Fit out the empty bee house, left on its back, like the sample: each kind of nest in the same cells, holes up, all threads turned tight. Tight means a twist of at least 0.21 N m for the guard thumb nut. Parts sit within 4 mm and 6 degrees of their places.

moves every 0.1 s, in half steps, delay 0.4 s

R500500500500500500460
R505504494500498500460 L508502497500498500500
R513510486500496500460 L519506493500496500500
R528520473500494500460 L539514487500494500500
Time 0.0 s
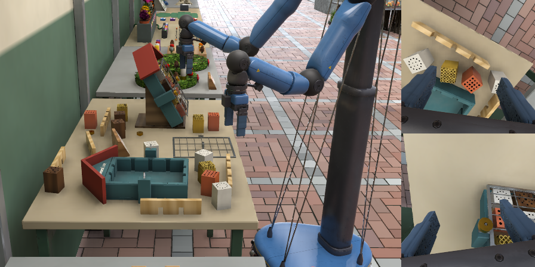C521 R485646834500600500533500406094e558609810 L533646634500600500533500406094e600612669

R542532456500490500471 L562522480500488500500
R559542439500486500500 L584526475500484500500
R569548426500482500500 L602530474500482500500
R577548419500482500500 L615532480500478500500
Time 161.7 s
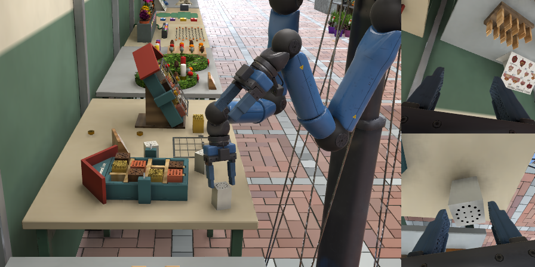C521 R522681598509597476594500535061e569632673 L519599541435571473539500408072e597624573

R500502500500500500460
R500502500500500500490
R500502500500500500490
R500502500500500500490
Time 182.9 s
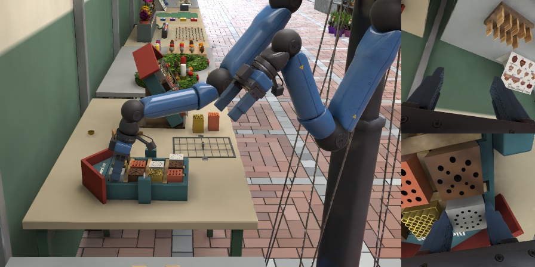C521 R435681614474596500501500400048e520609651 L518599541435571473539500408072e597624573

hold
R502498501
R502488501
R502476501
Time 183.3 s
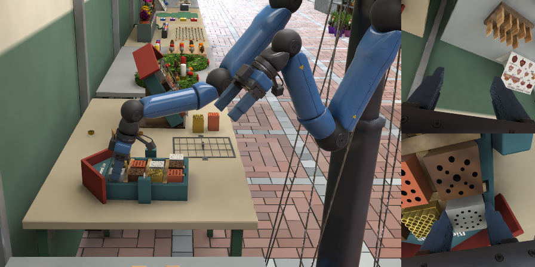C521 R435681614474597500501500400050e520609651 L519599541435571473539500408072e597624573

R502454505
R506438511500500500516
R514436531
R526446554
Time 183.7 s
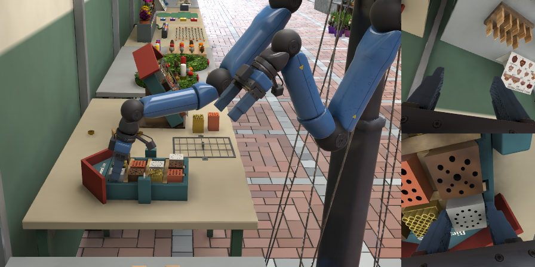C521 R435680614474597500501500400054e520609651 L518599541435571473539500408072e597624573

R536464580
R542484599
R548496606501498498500
R549500609
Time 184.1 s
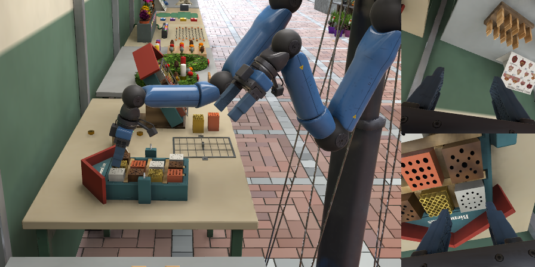C521 R437668618474597500501500400054e524613654 L518599541435571473539500408072e597624573

R548502610
R549502609
R550500607
R549500609502498501500
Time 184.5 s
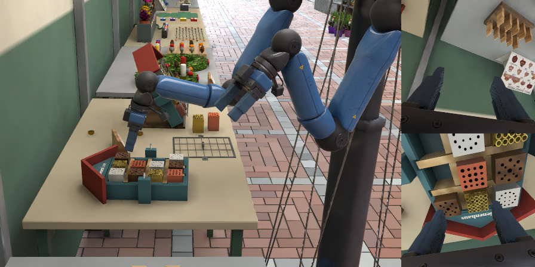C521 R446663638474597499502500400070e535622665 L518599541435571473538500408072e597624573

R549502609
R549502609
R547500608
R549500609
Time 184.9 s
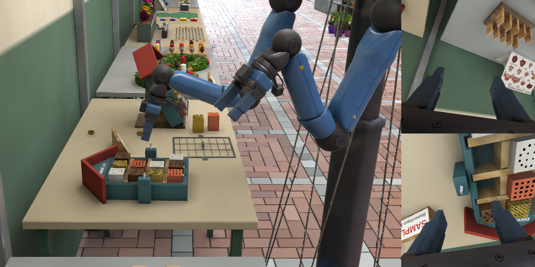C521 R457663662474597499502500400070e548628674 L518599541435571473538500408072e597624573

R548500606
R547500608
R549500609501498498500
R549500609
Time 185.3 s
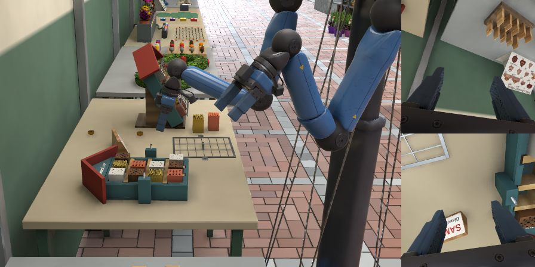C521 R468663686474596499503500400070e559631680 L519599541435571473538500408072e597624573

R547502608
R547502608
R547500608
R547498608
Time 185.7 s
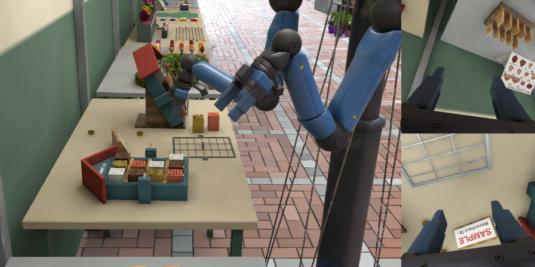C521 R479663710474597498504499400070e564631682 L519599541435571473538500408072e597624573

R547500608
R547500608503498499500
R542506599
R538516586
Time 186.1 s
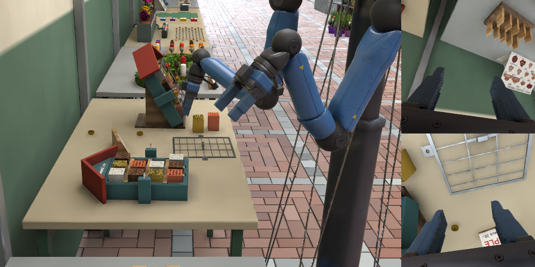C521 R491663736474597498504499400070e563631689 L519599541435571473538500408072e597624573

R525530560500500500500
R515542535
R508538517
R502526505
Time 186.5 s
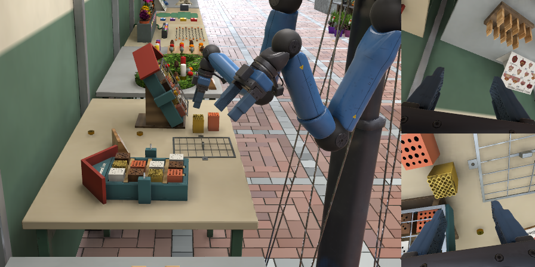C521 R501664759474597499505500400070e561629698 L519599541435571473538500408072e597624573

R500514500
hold
hold
hold
